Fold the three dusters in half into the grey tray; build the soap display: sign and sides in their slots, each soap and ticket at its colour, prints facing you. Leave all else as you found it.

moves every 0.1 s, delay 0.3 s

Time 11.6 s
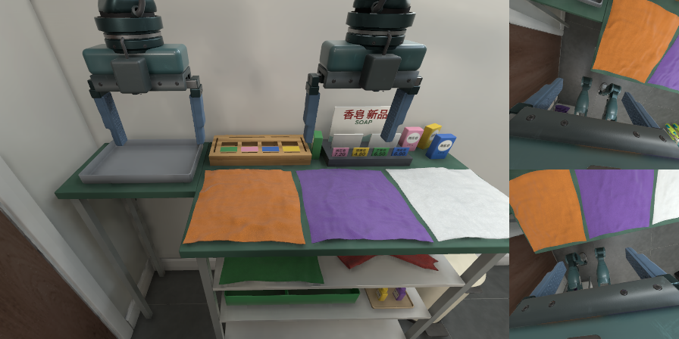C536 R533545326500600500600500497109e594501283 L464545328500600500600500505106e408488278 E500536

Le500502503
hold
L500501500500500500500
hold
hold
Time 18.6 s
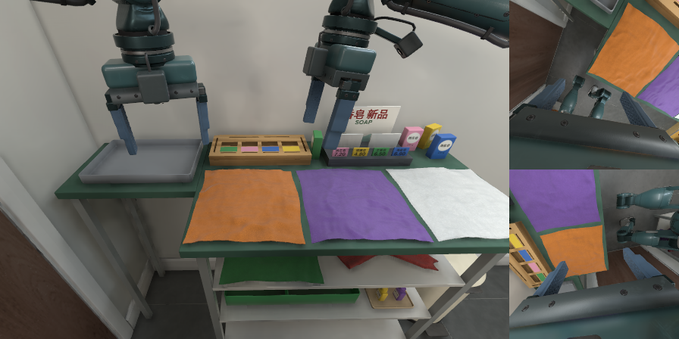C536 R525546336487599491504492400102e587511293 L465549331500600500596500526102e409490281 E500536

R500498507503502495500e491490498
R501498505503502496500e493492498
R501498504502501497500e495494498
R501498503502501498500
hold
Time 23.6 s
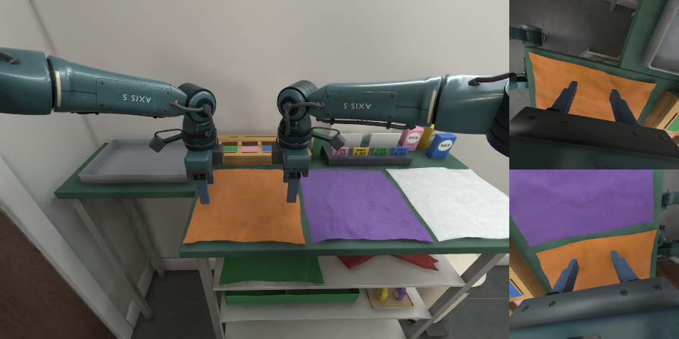C536 R519593351500600500499500400060e574524303 L472593353500600500501500600060e422515303 E500536

R500501500 L499501500
R500502500 L500503500
R500504500 L500504500
R500504500 L500504500
R500503500501500500500 L500503500
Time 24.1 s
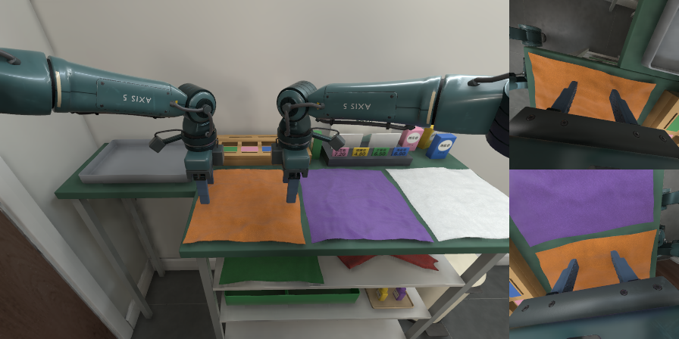C536 R519594351500600500499500400060e574524303 L472594353500600500501500600060e421515303 E500536

R500503500 L500503500
R500504500 L500503500
R500504500 L500503500
R500504500 L500503500
R500503500 L500504500
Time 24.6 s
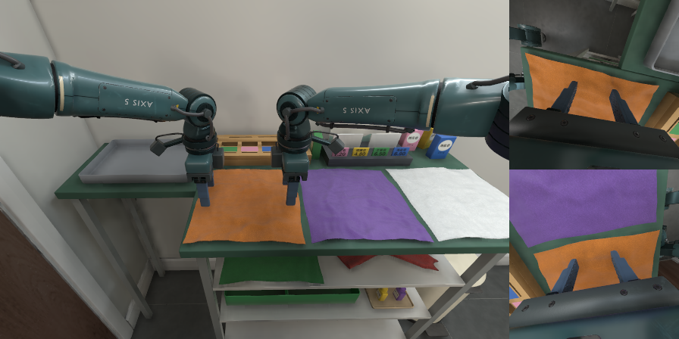C536 R519595351500600500499500400060e575525303 L472596353500600500501500600060e422516303 E500536

R500503500 L500504500
R500503500 L500503500
R500504500 L500503500
R500504500 L500504500
R500503501 L500504500
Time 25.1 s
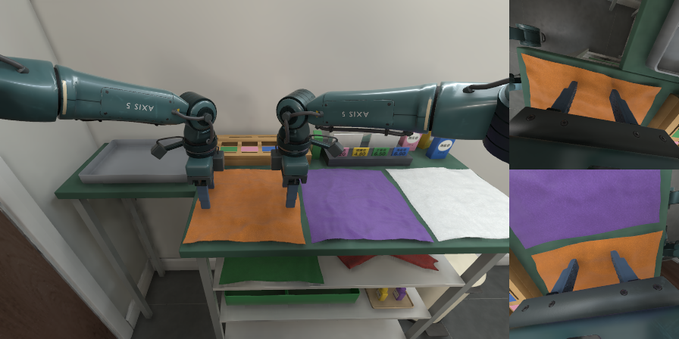C536 R519597351500600500499500400060e574526303 L472598353500600500501500600060e422517304 E500536

R500503501 L500503500
R500503500 L500503500
R500504500 L499503500
R500503500 L499503500
R500503500 L500504500
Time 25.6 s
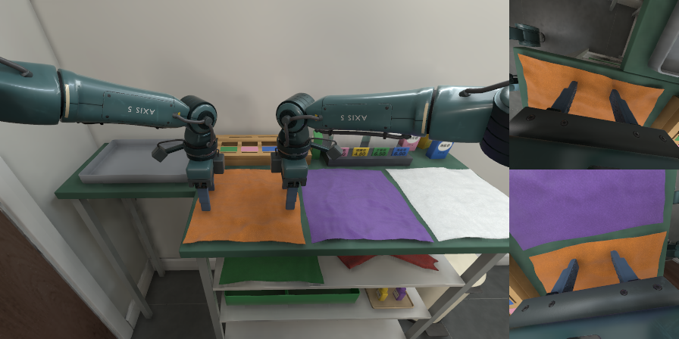C536 R519599351500600500499500400060e574527304 L472599353500600500501500600060e422518304 E500536

R500503500 L500504500
R500504500 L500503500
R500504500 L500503500
R500503500 L499504500
R500500500 L500500500
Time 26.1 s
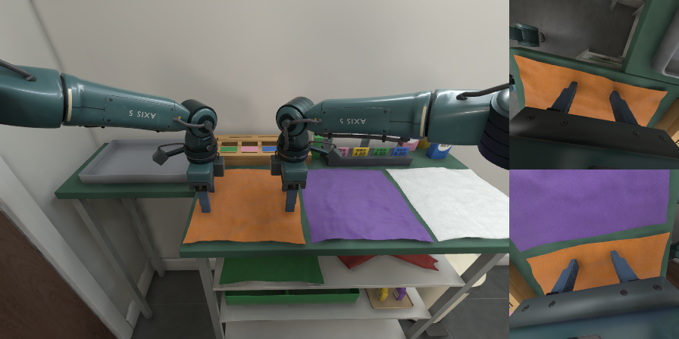C536 R519601352500600500499500400060e574528304 L472601353500600500501500600060e422519304 E500536

hold
hold
hold
hold
hold
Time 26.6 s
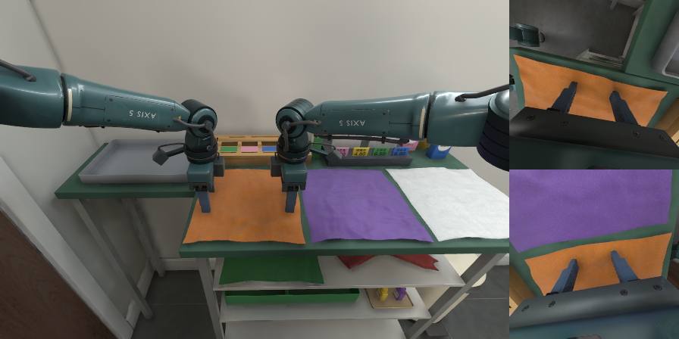C536 R519602351500600500499500400060e574528304 L472601353500600500501500600060e422519304 E500536

hold
R501501500 L500501500
R501503500 L500502500
R500504499 L500503500
R500504500
R500504500
L500504500
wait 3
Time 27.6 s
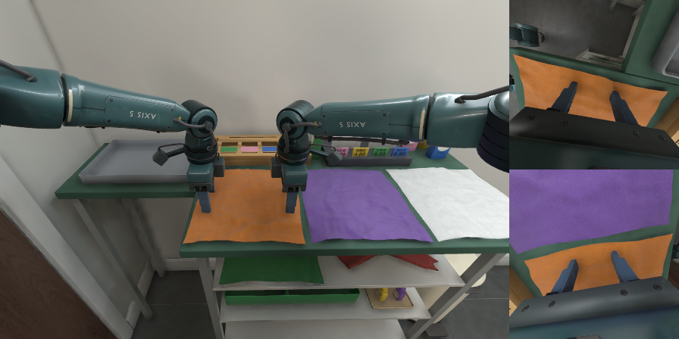C536 R519602352500600500499500400060e574529304 L472601354500600500501500600060e422519305 E500536

hold
L500503500
R500504500500500500497 L500503500500500500496
hold
L500504500
R500504501501500500497
hold
R500503502
R500503502501500501497 L500503501500500500496
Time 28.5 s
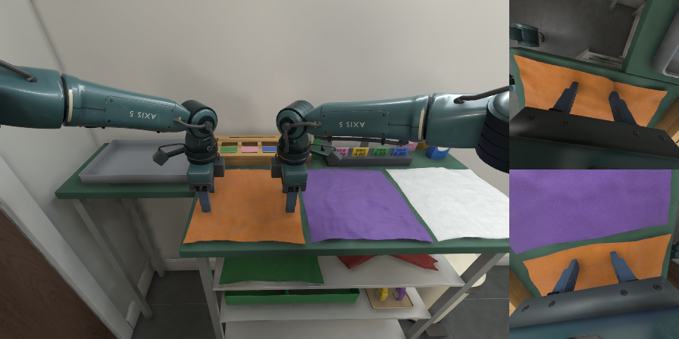C536 R519602351500600499499499400055e574529304 L472601353500600500501500600057e422519305 E500536

hold
L500504500
hold
R500504502501500500496 L500504501500500500495
hold
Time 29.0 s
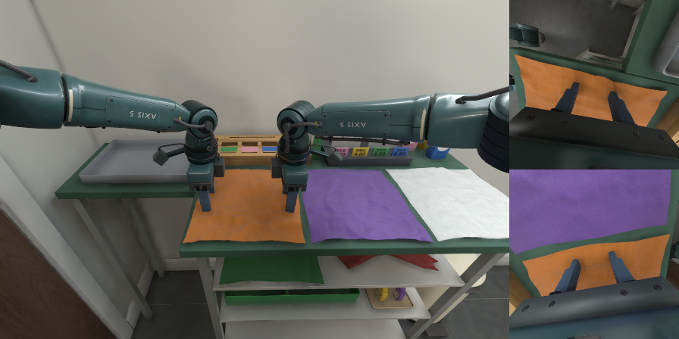C536 R519602351499600500499500400052e575529304 L472601353500600500501500600053e422519305 E500536

R500503502501500500495 L500503501500500500495
hold
R500504503501500500495 L499504501500500500495
hold
R500503502501500500495 L499504501500500500495
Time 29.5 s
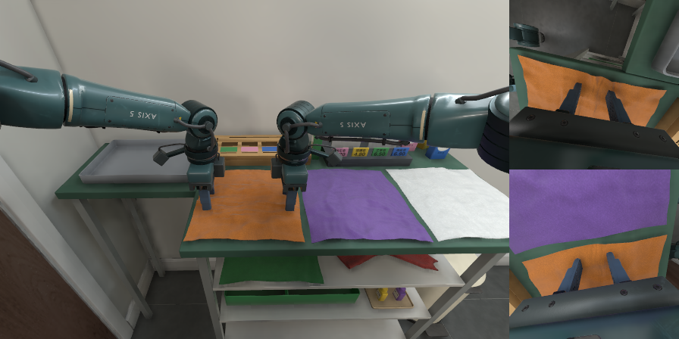C536 R519602351500600500499499400045e575529304 L472601353500600500501500600045e422519305 E500536

hold
R500503502501500500495 L500504501500500501495
R500504503
R500504503501500500495 L499504500500500500495
hold
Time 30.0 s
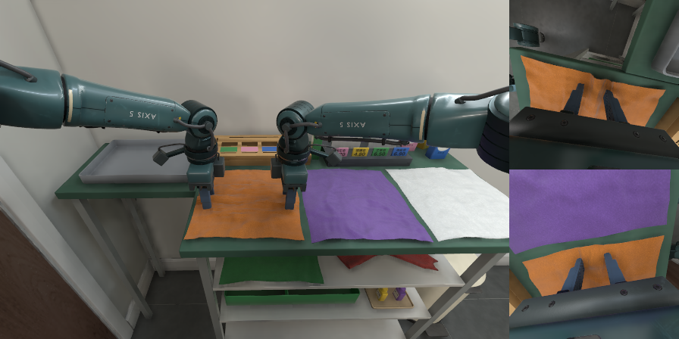C536 R519602351500600500499500400033e574529304 L472601353500600500501500600033e422519305 E500536

R500503502501500500495 L499504501500500500495
hold
R500503502501501500496 L500504501500500500495
hold
R501504502501500500495 L500504501500500500495
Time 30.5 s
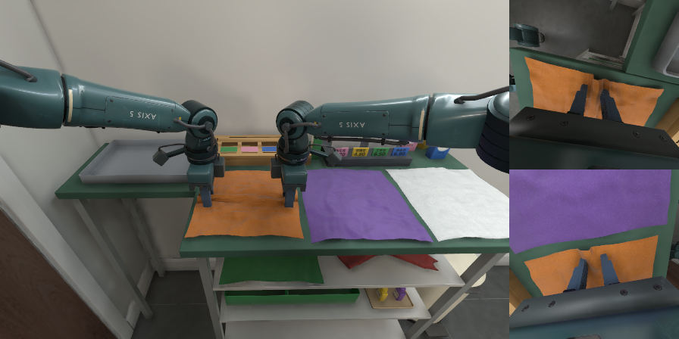C536 R519602351500600500499500400024e574529304 L472601353500600500501500600025e422519305 E500536

hold
R501503502501500500494 L499504501500500500495
hold
R500504503500500500497 L499504500500500500496
hold
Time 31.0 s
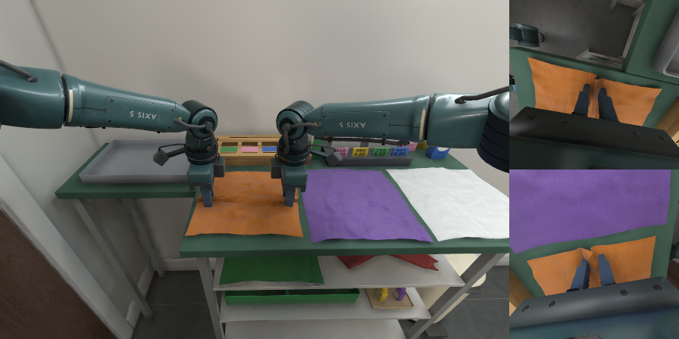C536 R519602351500600500499500400013e574529304 L472601353500600500501500600013e422519305 E500536

R501504502501500500497 L499504500500500501497
R501503502501500500500
hold
R501504501 L499505499499500500500
hold
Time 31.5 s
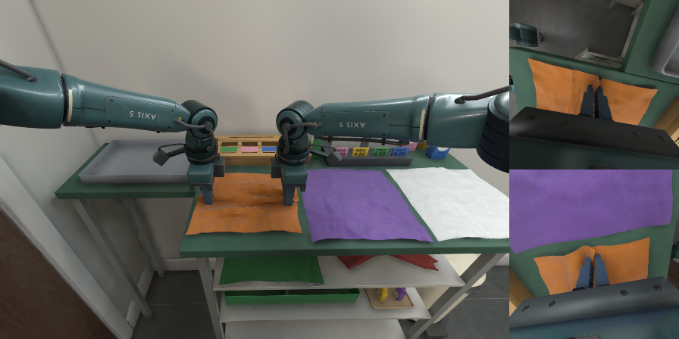C536 R519602351500600500499500400005e574529304 L472601354500600501501499600004e422519305 E500536

L499504499
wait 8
L499505499
hold
L499504499
hold
hold
hold
hold
R500503501
L499505499
R501504501
L499504499
hold
hold
hold
hold
hold
L499505499
hold
L499504499
hold
hold
hold
hold
R501503501 L499505499
hold
R500504501 L499504499
hold
hold
hold
hold
hold
L499505499
R501503501
hold
R500504501 L499504499
hold
hold
hold
hold
hold
L499505499
R501503501
hold
R500504501 L499504499
hold
hold
R501499501 L499500499
R501495501 L499496498
R501491501 L499491498
R501489500500501500495 L500489499
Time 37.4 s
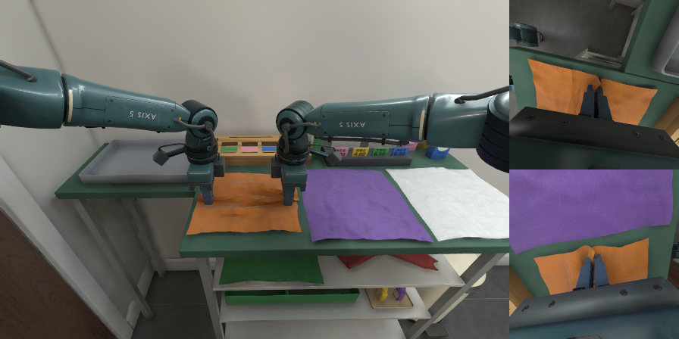C536 R519602351500600500499500400004e574529304 L472601354500600501501499600003e422519305 E500536

R501489500 L500489500499500500500
R500489500 L500489500
R500485500 L499485500
R501481500 L499482500
R501480500 L500480500
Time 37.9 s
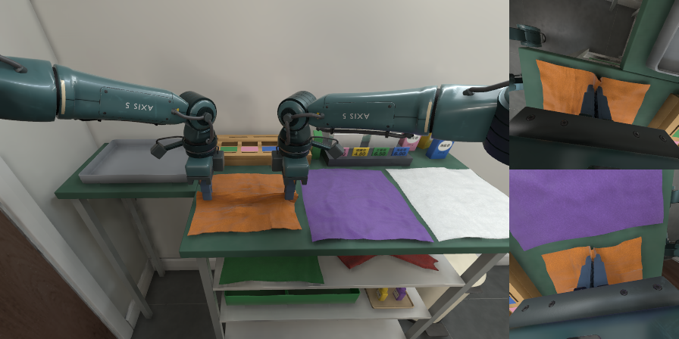C536 R519597351500600500498500400002e575526303 L472596353500600499501501600003e421516303 E500536

R501480500 L500480500
R500480500 L500480500
R500480500 L499480500
R500480500 L499480500
R500480500 L500479501
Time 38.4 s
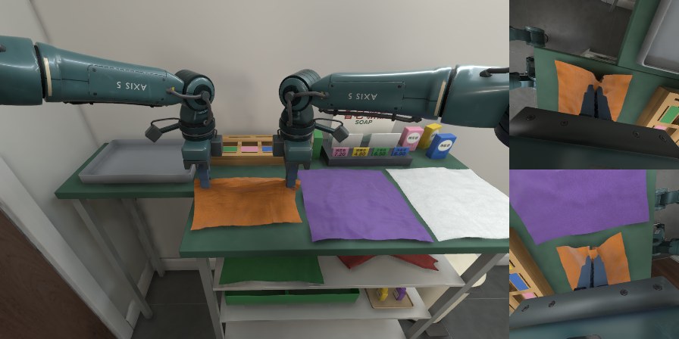C536 R519586351499600500498500400002e575521302 L472585353500600499501501600003e421512301 E500536

R501479500 L500480500
R501480500 L500480500
R500480499 L499480500
R500480499 L499480500
R501480500 L500480500
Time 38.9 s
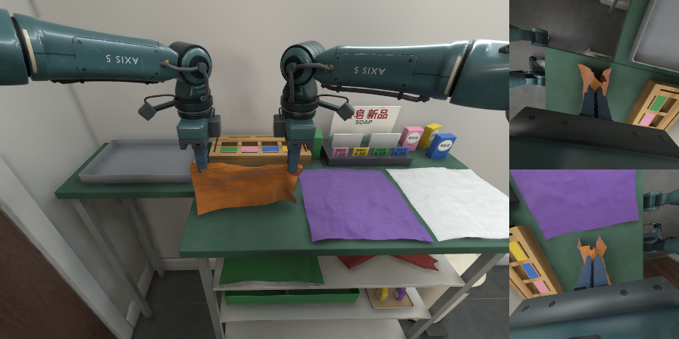C536 R519576352500600500498500400002e575518301 L472576353500600499502501600003e421508300 E500536

R501480500 L500480500
R500480500 L499479500
R500481500 L499481500
R501488500 L499489500
R501496500 L500496500
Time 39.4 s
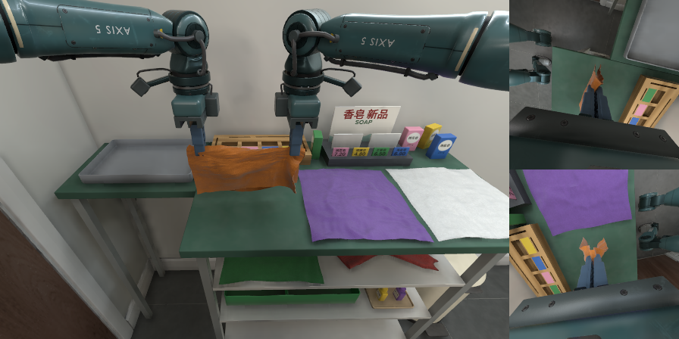C536 R519565351500600500498500400002e573512299 L472563353500600499502501600003e421504297 E500536

hold
hold
hold
hold
hold
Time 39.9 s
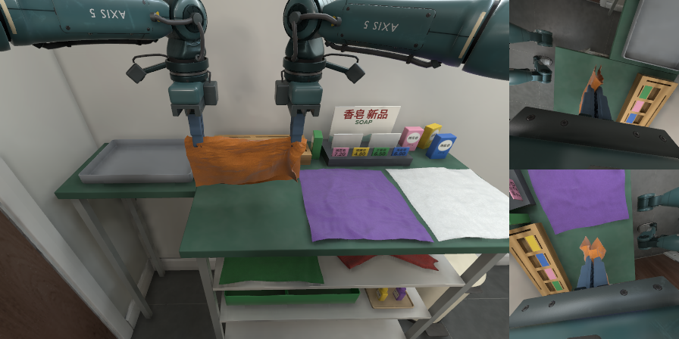C536 R519561351500600500498500400002e573511299 L472560353500600499502501600003e422503297 E500536

hold
hold
hold
hold
hold
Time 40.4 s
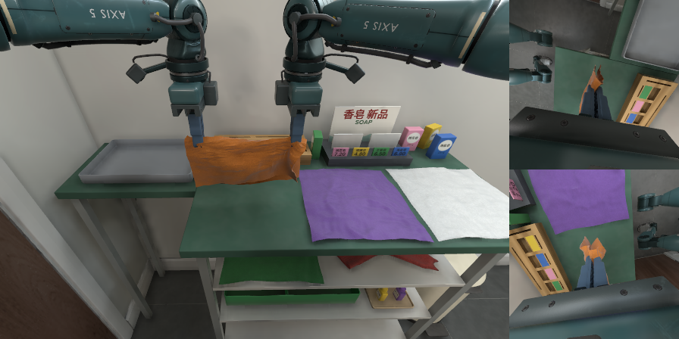C536 R519561351500600500498500400002e573511299 L472560353500600499502501600003e422503297 E500536

R501499500 L500499500
R501494500e499492500 L500493500e501492499
R500485500e499483500 L499485500e501483499
R500477500e498478500 L499478500e501477499
R500473500e498476499 L499474500e501477499
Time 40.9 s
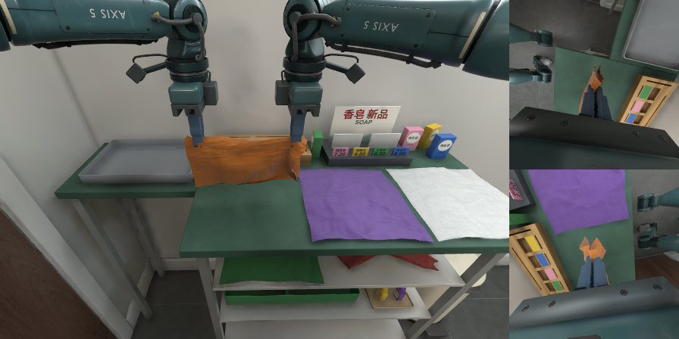C536 R519561351500600500498500400002e573511299 L472560353500600499502501600003e422503297 E500536

R500476500e498478500 L500476501e501479500
R500479499e499479500 L500479500e500480500
R500482499e500481500 L499482500e500481500
R501482500e500481500 L499482500e500481500
R501482500e500482501 L499483500e500481501
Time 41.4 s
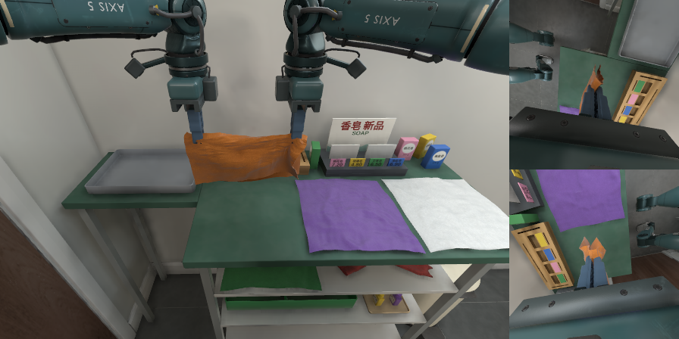C536 R519560351500600500498500400002e572510298 L472559353500600499502501600003e423502297 E500536

R501487500e500483501 L500487500e499482501
R500495500 Le499491501
hold
hold
hold
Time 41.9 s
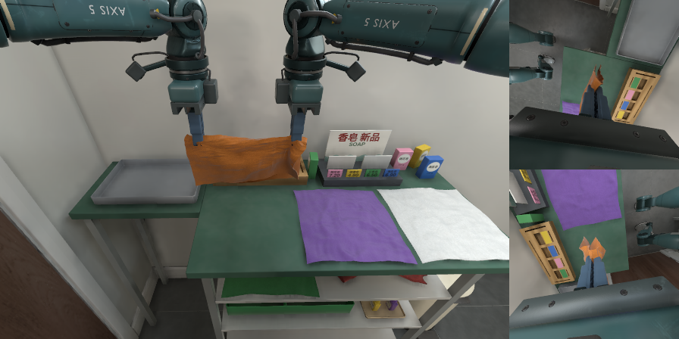C536 R519561351500600500498500400002e573511298 L472560353500600500502500600003e422503297 E500536

hold
hold
B503499505
B512498517
B524497534
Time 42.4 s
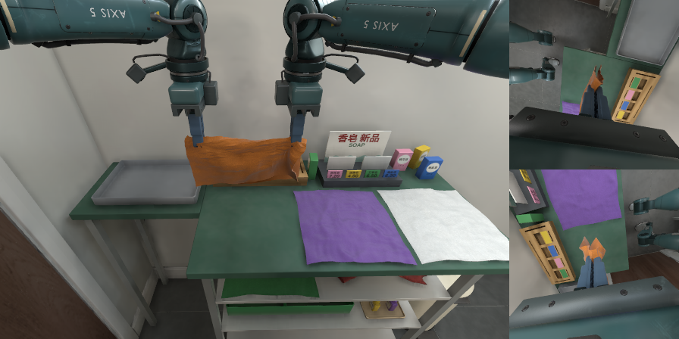C536 R519561351500600500498500400002e573511298 L472560353500600499502501600003e422502297 E500536

B535496550
B543495561
B547494567
B548494568
B545495565
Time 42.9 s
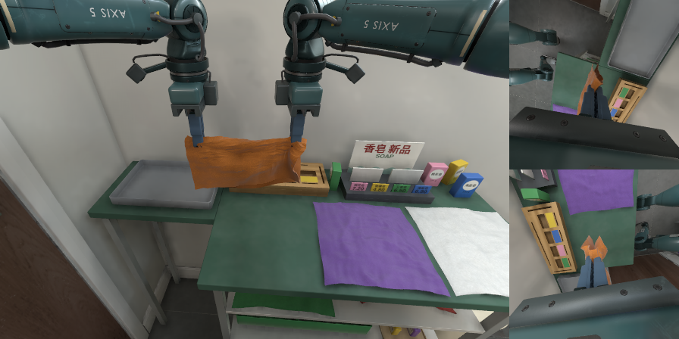C536 R519561351500600500498500400002e574510294 L472560353500600500502500600003e423502296 E500536

L499500500 B538495555
B529496542
R501499498500500500500 B518498526
hold
hold
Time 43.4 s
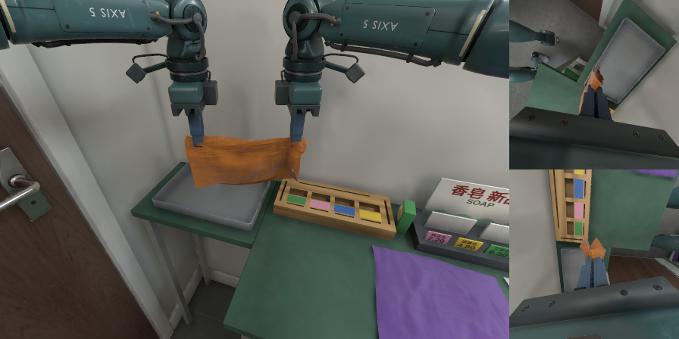C536 R519561351500600500498500400002e574510295 L472561353500600499502501600003e423502296 E500536

hold
hold
hold
hold
hold
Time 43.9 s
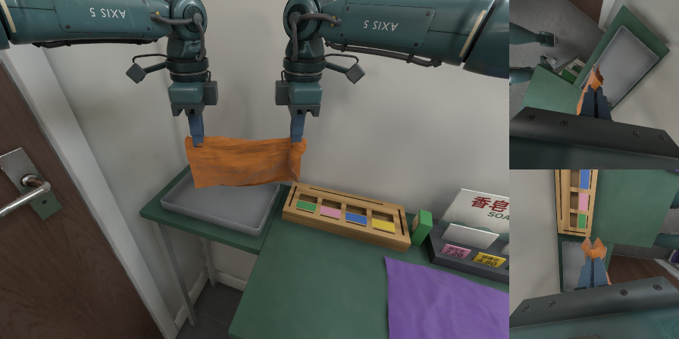C536 R519561351500600500498500400002e573511299 L472560353500600499502501600003e422502297 E500536

R500500500 L500500500
E505504
E520514
E533525
E534525
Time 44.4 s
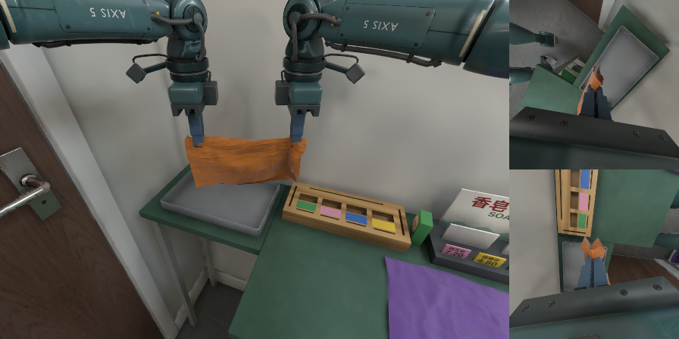C536 R519561351500600500498500400002e573511298 L472560353500600499502501600003e422502297 E500536

hold
hold
hold
hold
hold
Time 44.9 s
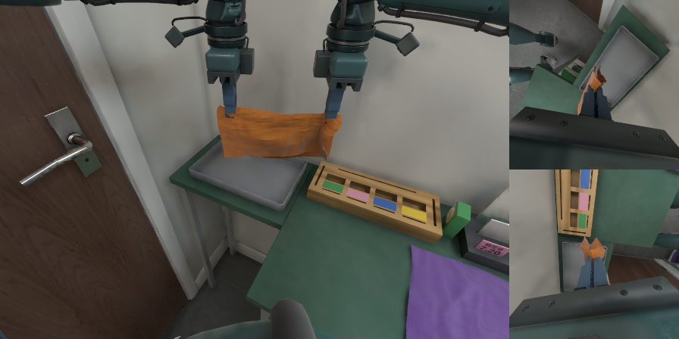C542 R536559348500600500485500401002e582508289 L489558356500600499515501599003e432500307 E508542

hold
hold
hold
hold
hold
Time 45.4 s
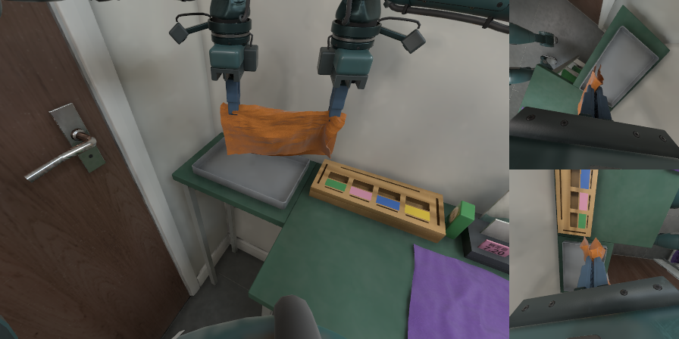C542 R537559348500600500484500401002e582508288 L490558356500600499516501599003e433500307 E508542

hold
hold
hold
hold
hold
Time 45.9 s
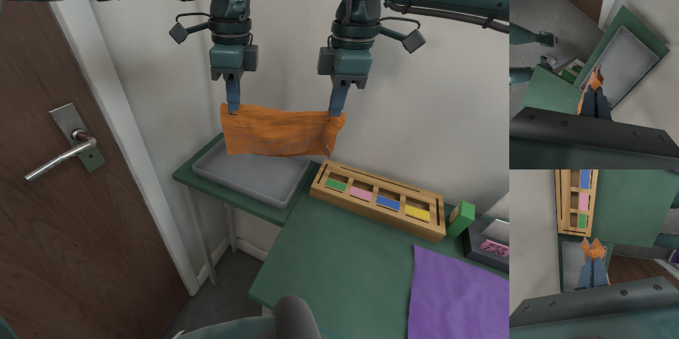C542 R537559348500600500484500401002e582508288 L490558356500600499516501599003e433500307 E508542

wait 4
R498506507503502499500 L498506510502502499500
R495512514505504498500 L496512521505505498500
R493515518506504498500 L495516526506506498500
R493515517506504498500 L495515525506505498500
R493514517506505498500 L496514525506505498500
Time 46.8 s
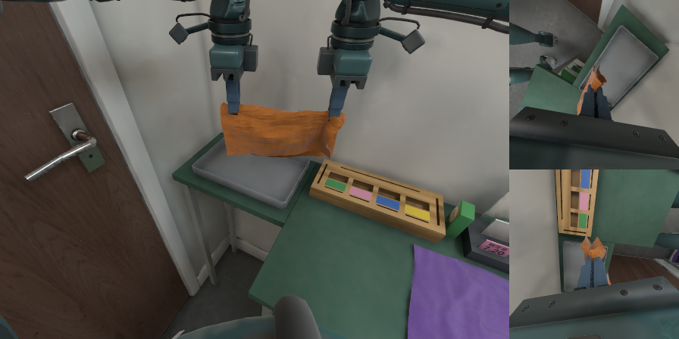C542 R536560349500600502483502401002e582508288 L490559358500600501517499599003e433501308 E508542

R493514517506505498500 L496514525507506498500
R493515517506504497500 L496515525507506498500
R494514517507504497500 L496514524506505498500
R493513517507505498500 L497514525506505498500
R493514517506505498500 L497514525507506498500
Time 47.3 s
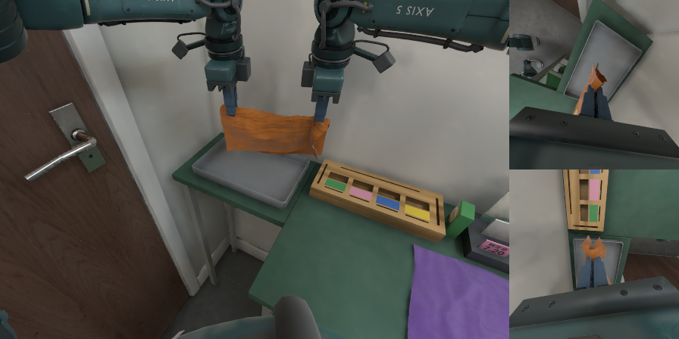C542 R532569359505599512474513404002e574512293 L487568372506599513528486595003e432508312 E508542

R493515517506504498500 L496515525506506499500
R493513517506504498500 L496514524506505498500
R494513517506505498500 L497514524506505498500
R493514517507505498500 L496514525507506498500
R493514517507504498500 L496514525507506498500
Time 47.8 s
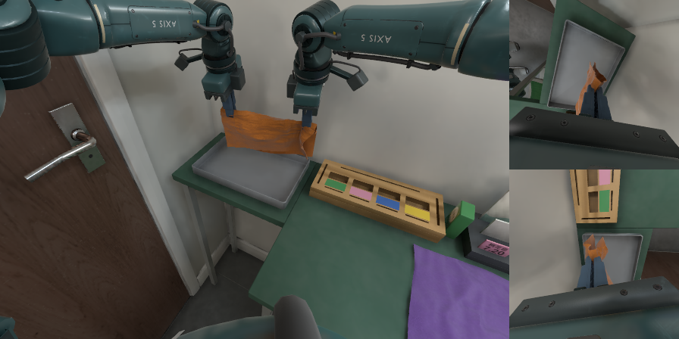C542 R529576367511597522468524408002e568515295 L486575384510597521535476590003e433514314 E508542

R493514516506504498500 L497514524506505498500
R493513517506505498500 L497514524506505498500
R494513516506505497500 L497513523506505498500
R496508510 L498508515504504499500
R499502503
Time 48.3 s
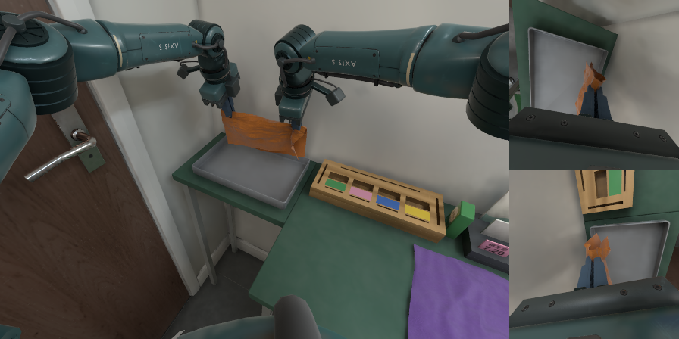C542 R526583376516594531461535415002e560521298 L484582398517594531543465583003e435523317 E508542

R501499500501500500500
hold
hold
hold
hold
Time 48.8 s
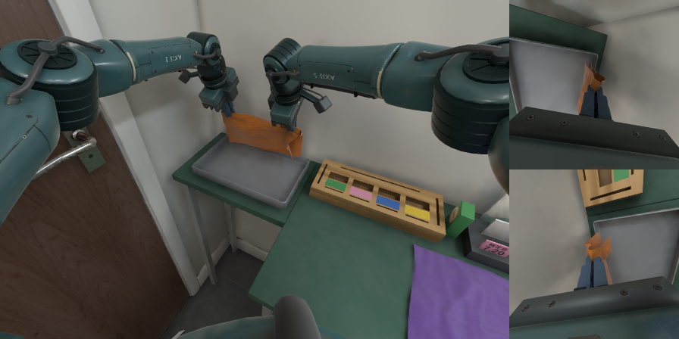C542 R524587381520591535459541419002e554525299 L484586404521591535547460579003e438529318 E508542

hold
hold
hold
hold
hold
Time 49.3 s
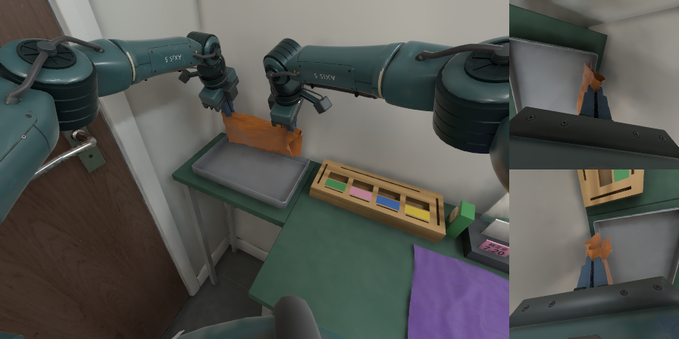C542 R524587381520591535459541419002e554525299 L484586404520591535546459579003e438529318 E508542

hold
hold
hold
hold
hold
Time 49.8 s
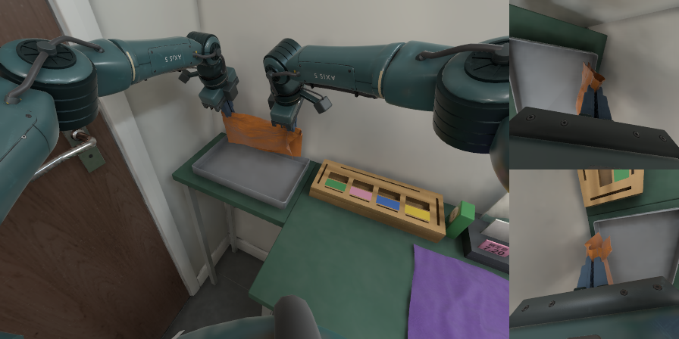C542 R524587381520591535459541419002e554525299 L484586404520591535546460579003e438529318 E508542

hold
hold
hold
Re503505501
Re506512502
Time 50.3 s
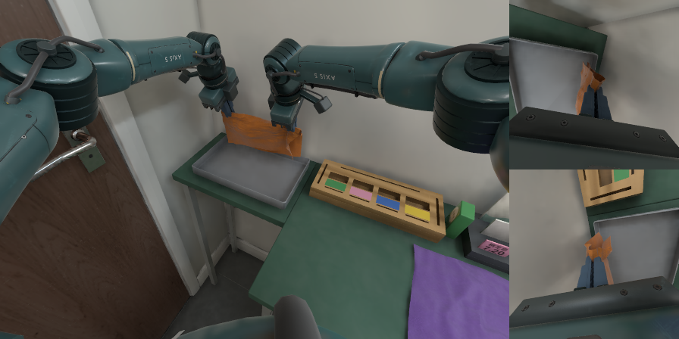C542 R524587381520591535459541419002e554525299 L484586404520591535546460579003e438529318 E508542

R500501500e506516503
Re505517503
Re505518502
R500501499e503520503
Re502519502
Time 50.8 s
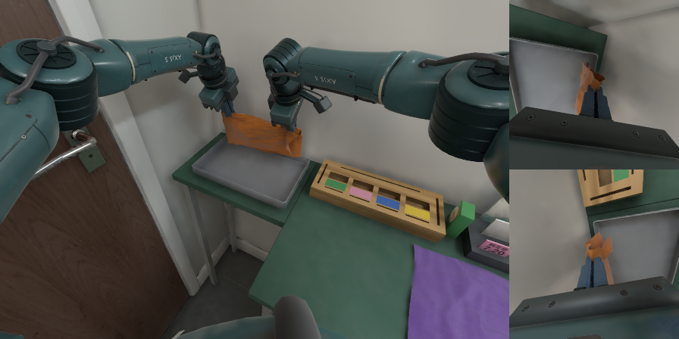C542 R524587380520591535459541418002e556530300 L484586404520591535546460579003e438529318 E508542

Re500519501 Le500499500
R500500500500500500500e498520500 Le500499500
Re497519500
Re495520500
hold
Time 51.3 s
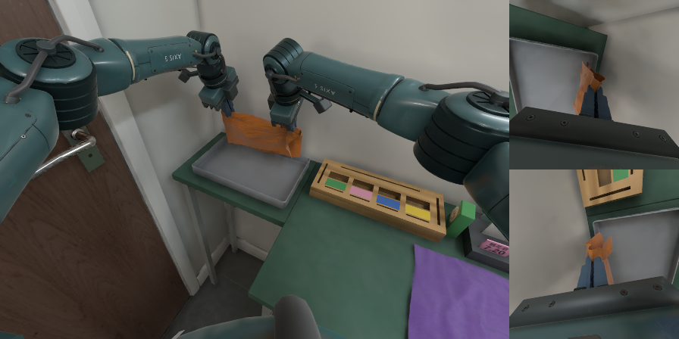C542 R524586380520591535459541419002e558538301 L484585404520591535546459579003e438529318 E508542

Re497508500
hold
hold
hold
hold
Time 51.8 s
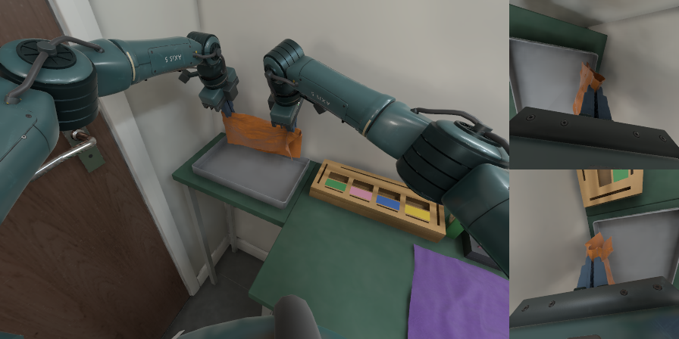C542 R524586381520591535459541419002e556546301 L484586404520591535546460579003e438529318 E508542

R501506500 L501506500
R502512500 L502511501501500499500
R502515501501500499500 L503515502
R502513501 L502514501501499499500
R500511498 L500511497
R498508495 L497508495501500500500
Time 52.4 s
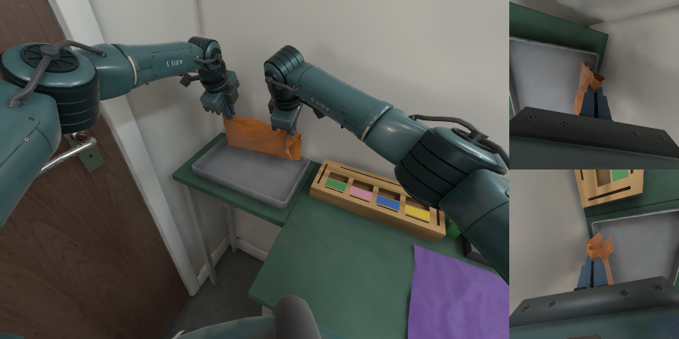C542 R525590381520591536459541419002e556548300 L484589404521591536546458578003e438530318 E508542

R496507493 L496507493
R496508492 L495507493
R495509491 L495507491
R494509490 L494509489
R493509489 L494510488
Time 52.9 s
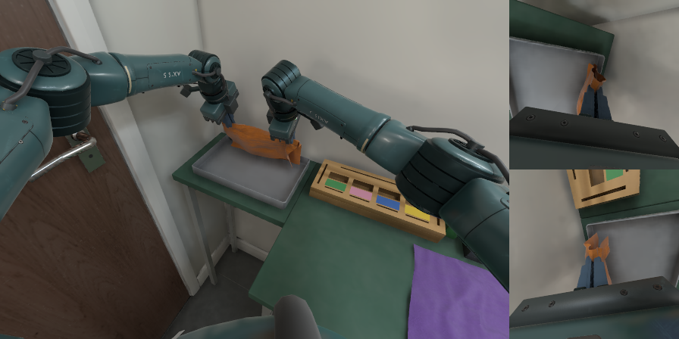C542 R524595379521591536459542419002e558552300 L484594402521591537546458578003e435531318 E508542

R494509489 L494509489
R495509489 L494509490
R495510490 L494509490
R494510491 L494510491
R494509491 L495510491e494496498
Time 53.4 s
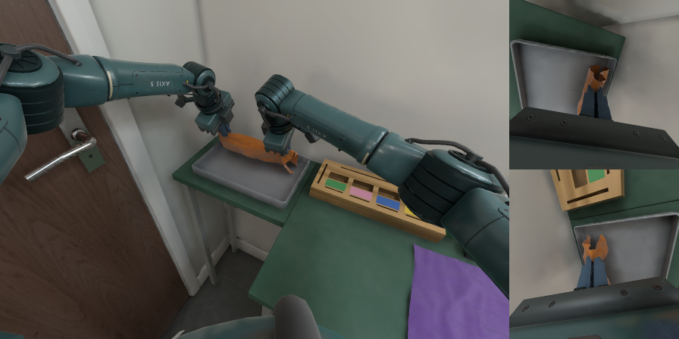C542 R521600373521591536459542419002e560556299 L480599397521590537546457578003e427529317 E508542

R495509490 L495510490
R495509491 L496508490
R497505495 L497505494
R499502498
hold
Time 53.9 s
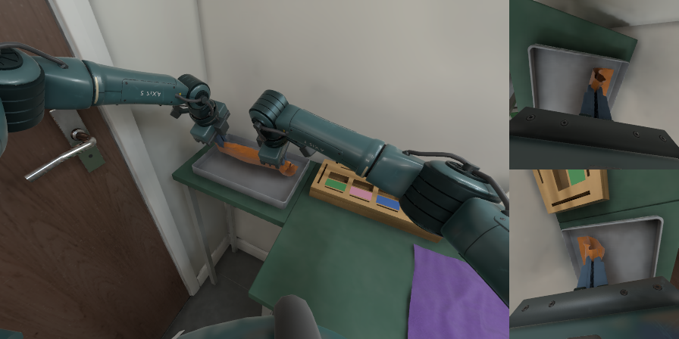C542 R518605368521591536459542419002e561559298 L477604392521590537546457578003e423528316 E508542

hold
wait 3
L499500501
hold
hold
hold
